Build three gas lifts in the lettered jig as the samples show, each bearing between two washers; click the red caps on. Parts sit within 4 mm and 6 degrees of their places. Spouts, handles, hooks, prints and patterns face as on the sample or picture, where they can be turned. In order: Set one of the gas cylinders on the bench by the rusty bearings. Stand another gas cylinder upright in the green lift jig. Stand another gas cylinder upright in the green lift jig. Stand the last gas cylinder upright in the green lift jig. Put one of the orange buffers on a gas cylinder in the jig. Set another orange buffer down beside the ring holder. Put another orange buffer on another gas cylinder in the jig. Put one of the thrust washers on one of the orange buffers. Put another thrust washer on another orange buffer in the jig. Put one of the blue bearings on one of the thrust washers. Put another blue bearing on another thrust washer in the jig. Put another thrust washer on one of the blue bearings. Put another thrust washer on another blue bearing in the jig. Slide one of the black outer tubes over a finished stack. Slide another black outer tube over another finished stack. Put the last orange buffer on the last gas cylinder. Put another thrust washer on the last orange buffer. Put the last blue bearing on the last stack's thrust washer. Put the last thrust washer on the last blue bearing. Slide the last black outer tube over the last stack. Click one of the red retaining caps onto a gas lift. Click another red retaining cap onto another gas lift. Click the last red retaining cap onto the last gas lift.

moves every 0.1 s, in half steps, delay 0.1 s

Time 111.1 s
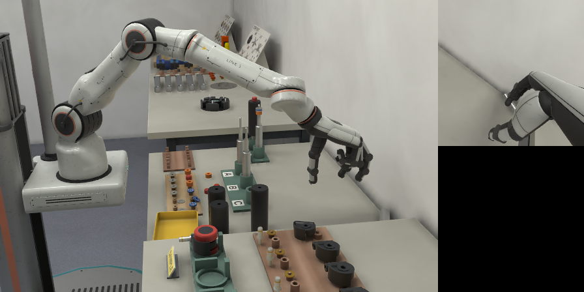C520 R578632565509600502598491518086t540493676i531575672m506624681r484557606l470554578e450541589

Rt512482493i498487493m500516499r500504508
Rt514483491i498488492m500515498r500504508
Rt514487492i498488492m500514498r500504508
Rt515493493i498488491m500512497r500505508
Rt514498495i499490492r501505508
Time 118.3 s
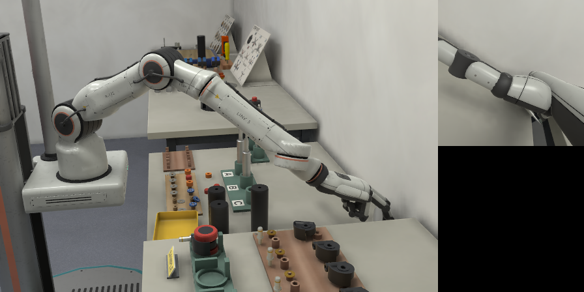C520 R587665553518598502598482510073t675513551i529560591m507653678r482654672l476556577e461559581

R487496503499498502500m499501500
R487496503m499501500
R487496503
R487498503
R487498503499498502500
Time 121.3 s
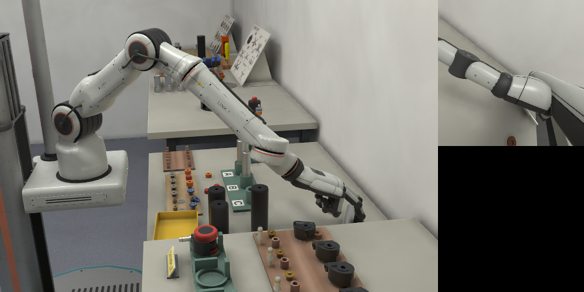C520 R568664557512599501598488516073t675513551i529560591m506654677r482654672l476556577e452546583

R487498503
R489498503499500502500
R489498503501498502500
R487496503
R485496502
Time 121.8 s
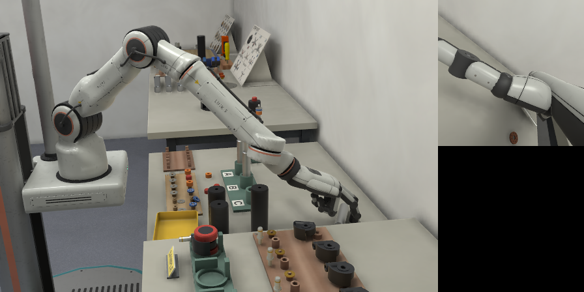C520 R565664557511599502598489517073t675513551i529560591m506654677r482654672l476556577e451545583

R487496503499500502500
R489496503
R489498503
R489498503499498502500
R489498501
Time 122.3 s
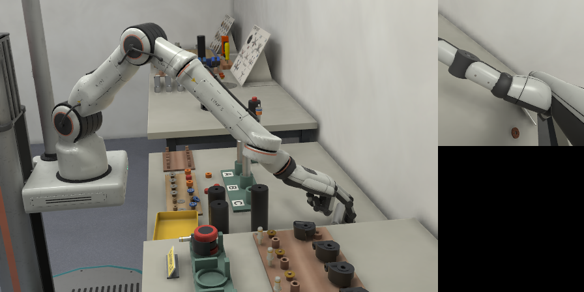C520 R562664558510599502598490517073t675513551i529560591m506654677r482654672l476556577e449543583

R491498502
R493498502
R495496503
hold
hold
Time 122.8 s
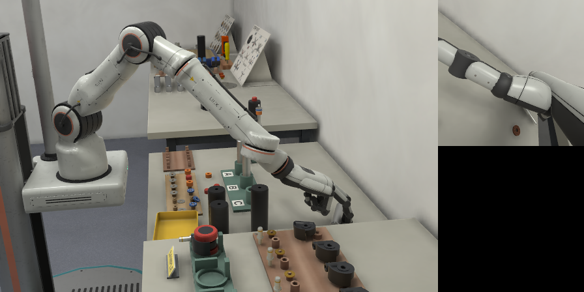C520 R561664558510600502598490517073t675513551i529560591m506654677r482654672l476556577e449542583

hold
hold
R502486499
R507472498
R509450496
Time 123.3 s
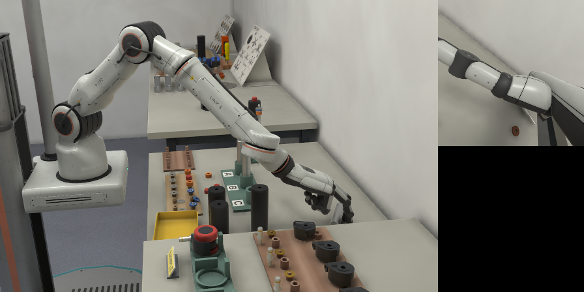C520 R562661558510600502598490517073t675513551i529560591m506654677r482654672l476556577e448541584

R515438492
R533444472499502502500
R553460452499502504500
R562474441499504504500
R565480437499504504500
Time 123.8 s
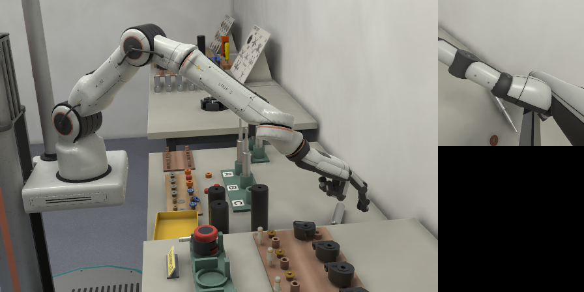C520 R573649548507600501598493516073t675513551i529560591m506654677r482654672l476556577e452547581

R560482442499504502500
R554484449500504500500
R537486463498504499500
R524490475
R513492489
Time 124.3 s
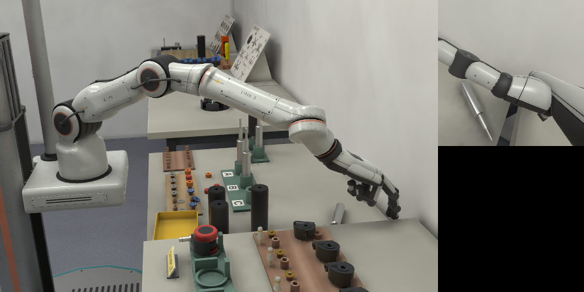C520 R585646537504600501599496514073t675513551i529560591m506654677r484653672l476556577e461564574

R505496495499502498500r496502499
R501496498r492505498
Rr491508497
Rt501502498i500499500r494506498
Rt501513504i499494517m500504500r494506498
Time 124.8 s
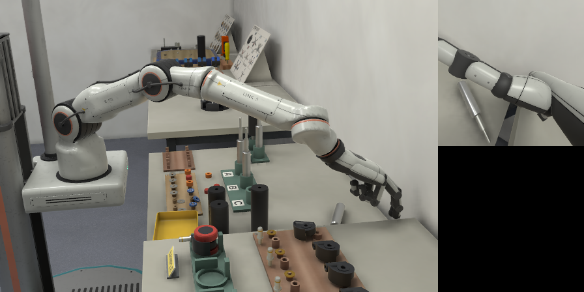C520 R586646537504600501599496515073t675513551i530560591m506654677r484653671l476556577e461565574

Rt489560527i502523562m500516496r493511497l502497507
Rt457599546i506592574m500533491r495528488l493501540
Rt412614547i508638534m500548478r493541478l474548570
Ri506614492m500544473r497533478l463606546
Ri502554475m501522483l476611509
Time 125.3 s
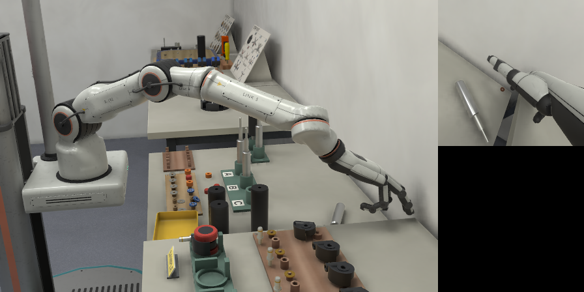C520 R586646535505600501599495513037t605635604i537683656m506702660r477693651l446597649e461565574

Rt482510501i501514489m501510491r498513487l497573476
Rt491501505i501502498m500499500r499506494l504520487
Rt491490516i503492508m500441523r501467521l503496503
Rt483480523i503472521m501371496r507387522l510439521
Rt472473522i503465524m502362435r510355467l522392489
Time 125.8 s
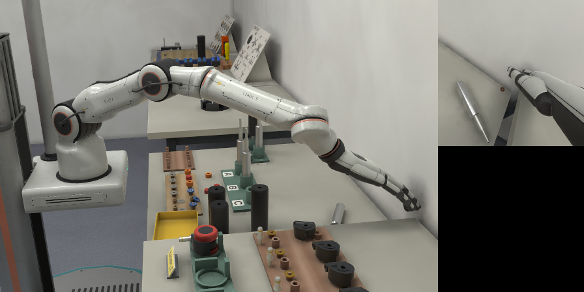C520 R586646536505600501599495513007t578635621i540686655m507640680r478658668l446651640e461565574

Rt470477513i501473516m501417412r508395417l523400445
Rt478490504i500484508l523450435
Rt491494502l509492462
Rt498497500m500501496l500500489
Rr500500497l501500496
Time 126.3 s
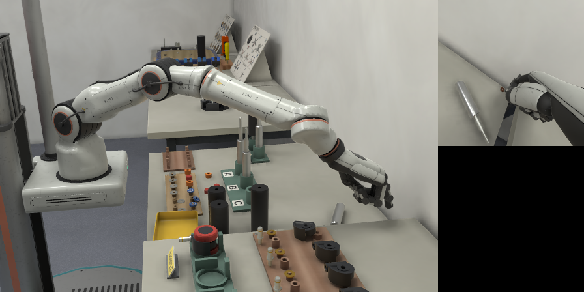C520 R586646536505600501599495513000t547613634i541656672m508557592r486553585l470552583e461565574

Rt500497500r500500498
Rt501498501r500500499l500500497
Rt499499501
Rl500501498
Rl500501498
hold
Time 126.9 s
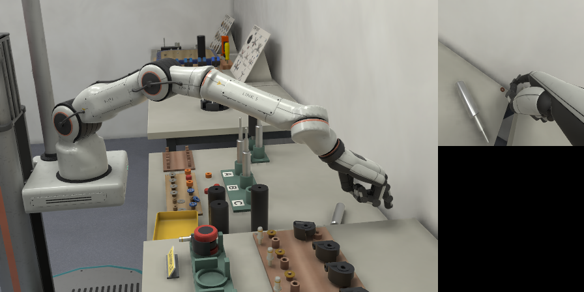C520 R586646536505600501599495513000t546611634i541656672m508557591r486553583l469553578e461565574

hold
R500496500494496498500
R503494503490492499500
R507494506484488500500
R507494504476484497500
R509492505472482496500
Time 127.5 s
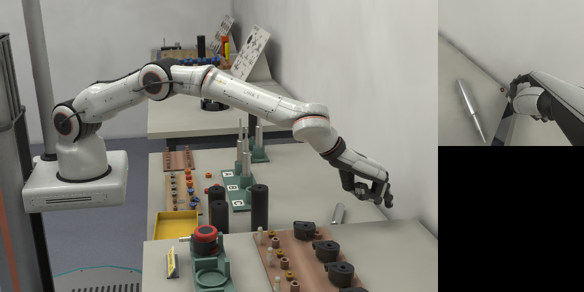C520 R587645536506599492598496520000t546611634i541656672m508557591r486553583l469553577e461564576

R509492507472480496500
R509494507471480498500
R509492505469480498500
R509494505470480496500
R507494504470480496500
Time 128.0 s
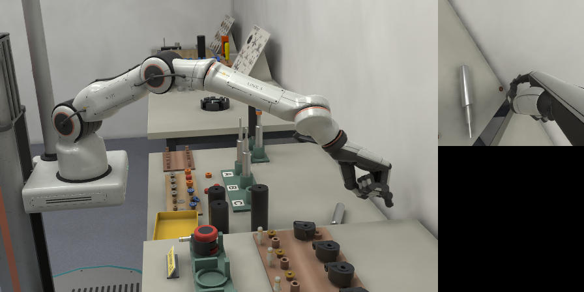C520 R591644535512593467592502539000t546611634i541656672m508557591r486553583l469553577e462560581

R507494504471480498500
R509496505471480498500
R512504501472480496500
R513512497474482497500
R515528492482488499500
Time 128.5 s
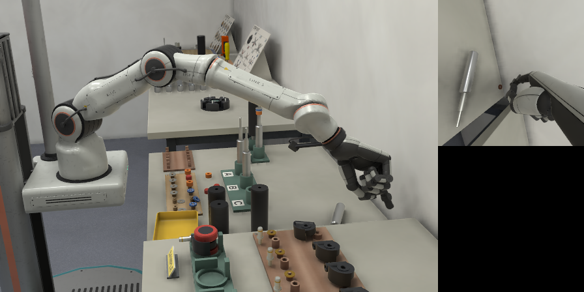C520 R594643534522581446584513554000t546611634i541656672m508557591r486553583l469553577e462558584

R513542489490494499500
R511542489
R509528490
R504514495
hold
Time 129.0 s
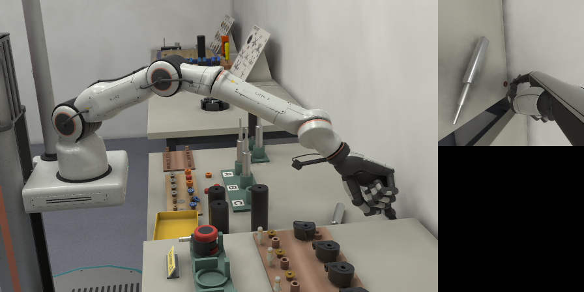C520 R598653531525577442581516556000t546611634i541656672m508557591r486553583l469553577e465566583

hold
hold
hold
R498502501
R498506501
R499508502
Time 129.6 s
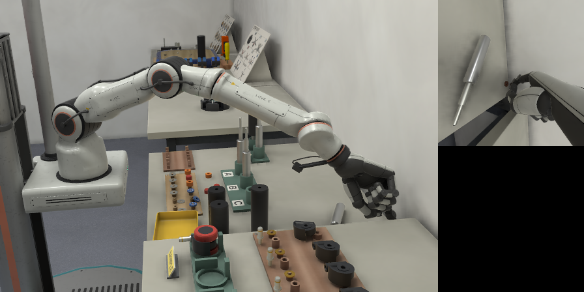C520 R598654531525577442581516556000t546611634i541656672m508557591r486553583l469553577e466566583

R499506502
R498506501
R498504499
R498504499
R498502501
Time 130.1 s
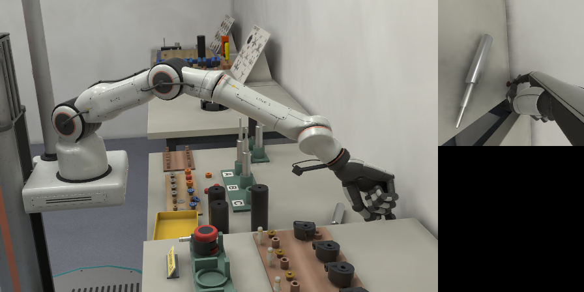C520 R598656531525577442581516556000t546611634i541656672m508557591r486553583l469553577e466567583

R498502501
R498502501
R498502501
R498498501
hold
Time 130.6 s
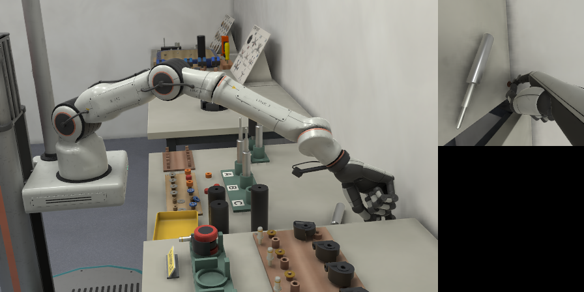C520 R598656531525577442581516556000t546611634i540656672m508557591r486553583l469553577e466567583

Ri501500500
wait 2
Ri502501500
hold
R496498501
R491502504
R486502504i501500499
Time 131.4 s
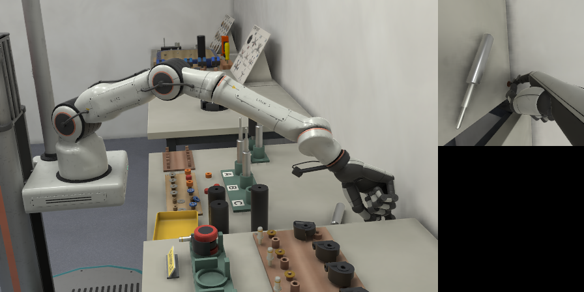C520 R598656531525577442581516556000t546611634i541657672m508557591r486553583l469553577e466566583

R482502505
R479500509499496502500i501499500
R473500513i501498501
R477500516501494504500
R481498522501490504500i502498501
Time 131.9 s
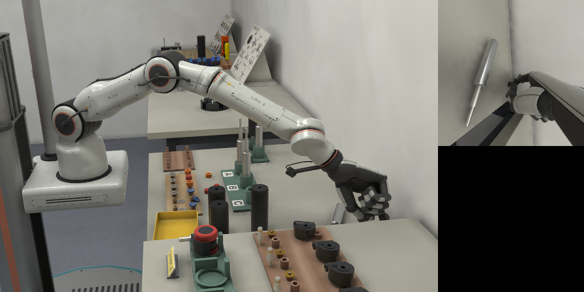C520 R593657534526578443580515557000t546611634i540657672m508557591r486553583l469553577e463560584

R488500521502488507500i502498500
R490500522502488507500
R490500522502488507500
R490500522503486505500
R492500523503486505500i503499501
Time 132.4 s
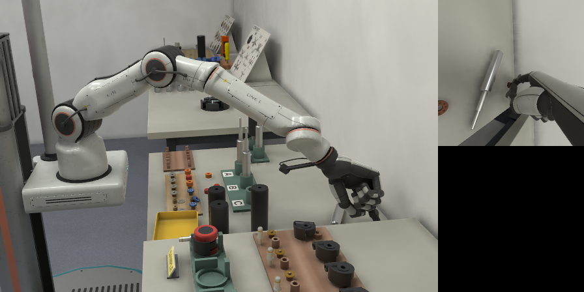C520 R591656540529580447573517566000t546611634i540654672m508557591r486553583l469553577e462558584

R492500521502488507500i503501500
R492500521502488507500i503500500
R493500519503490505500i503502500
R492500512501492504500i503502500
hold
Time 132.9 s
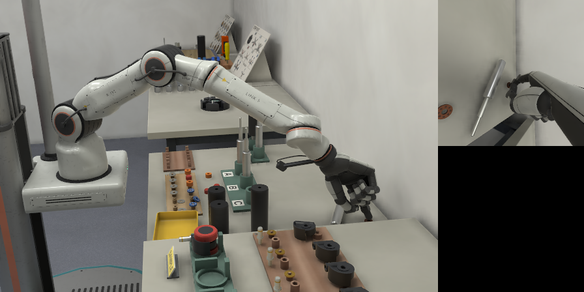C520 R589656545531582453566517573000t546611634i541655673m508557591r486553583l469553577e461558584

Ri502501499
Ri502501499
Ri501501499
Ri501500500
hold
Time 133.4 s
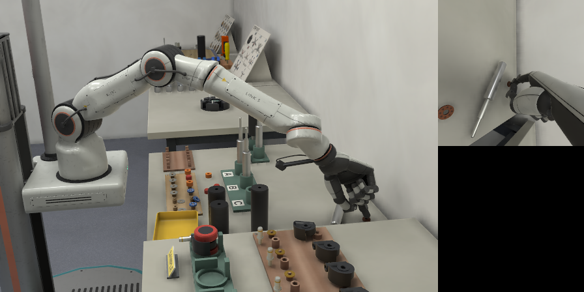C520 R589656545531583454565517574000t546611634i542658672m508557591r486553583l469553577e462558584

Ri501498501
hold
Ri500498501
R499500502i500498501
R499500512499496502500
R496500522499492504500i501498500
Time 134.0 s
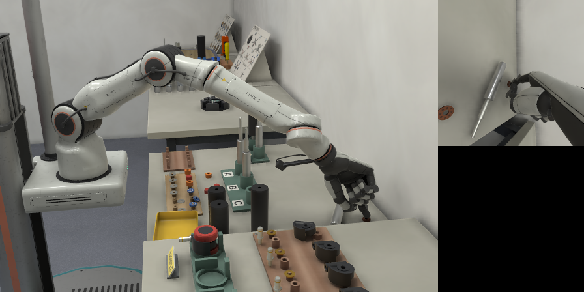C520 R589657546532583454564517575000t546611634i540656673m508557591r486553583l469553577e462558584

R496500530498488506500i501499500
R495500534500486506500
R495500534500486506500
R495500534500486506500i502501499
R495500534502488507500i503502499
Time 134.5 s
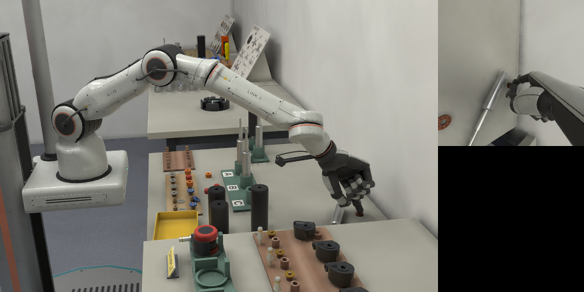C520 R588656555533585459554518582000t546611634i540654673m508557591r486553583l469553577e462558586

R493500533502488507500
R489500532500486506500
R483500531500486506500i502502499
R477500529500486506500
R472500527500486506500
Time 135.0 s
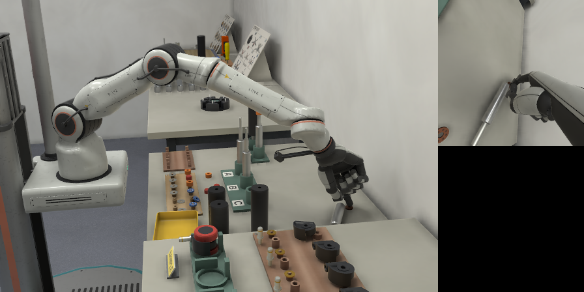C520 R585656563534587465543519588000t546611634i541656672m508557591r486553583l469553577e462557587

R466500524500488506500i502501500
R462500516500490506500
R461500506500492506500
R460500495499494504500i502499501
R460500487i501498501
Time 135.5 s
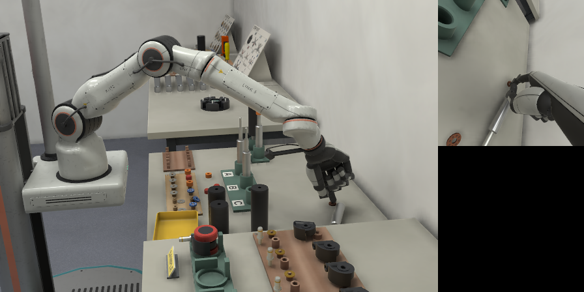C520 R576657567533589468535519592000t546611634i542659671m508557591r486553583l469553577e458551588

R462500481499498502500i501497501
R463500477i501498501
R465500476i501497501
R467500476
R468500472
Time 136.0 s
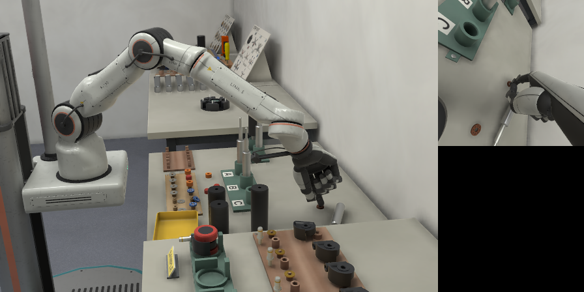C520 R567657562533589469534519592000t546611634i542657672m508557591r486553583l469553577e453546586

R469500469i500497501
R471500469
R474500468
R474500466
R477500464
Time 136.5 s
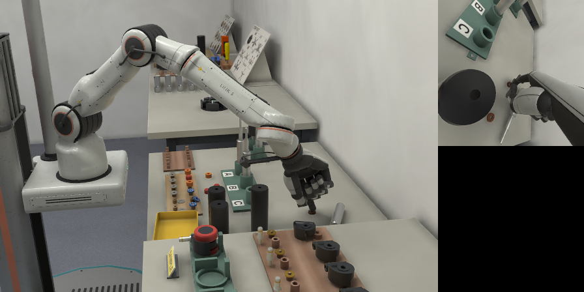C520 R559657553533589469534519592000t546611634i541656672m508557591r486553583l469553577e450544582

R477500462
R477500462
R479500465i501497500
R480500467
R481500470
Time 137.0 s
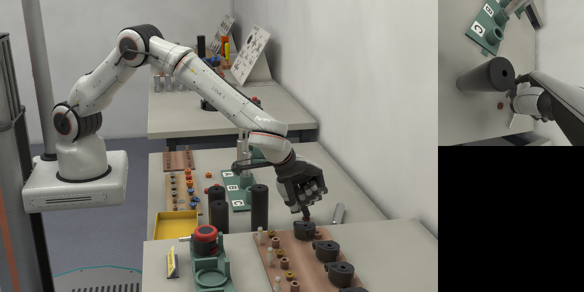C520 R554657544533589470534519592000t546611634i541655672m508557591r486553583l469553577e447543579

R488498482i501497501
Ri500496501
Ri500497502
Ri500497501
hold
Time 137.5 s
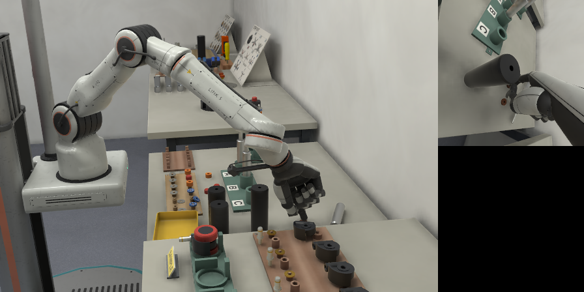C520 R552657542533589469534519592000t546611634i541653673m508557591r486553583l469553577e447543578

R501496498i501501500
R501482498498502501500i501502500
R504464501502508501500i501503500
R510446503510516501500i500502499
R515438504516524502500i499501499
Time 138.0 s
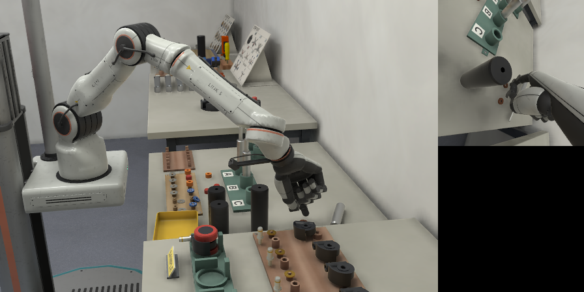C520 R554650542530591470539516590000t546611634i542655673m508557591r486553583l469553577e446542579

R524434511518528503500
R527434522518530503500
R528440527518528503500
R524450525516524502500
R517464519512518501500
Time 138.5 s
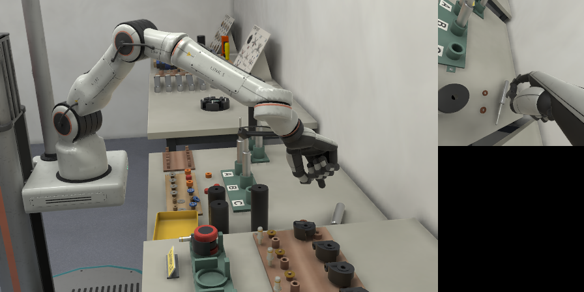C520 R560635548520596479561504579000t546611634i541656672m508557591r486553583l469553577e445540581

R511476513506512500500
hold
R499496502501500498500
hold
hold
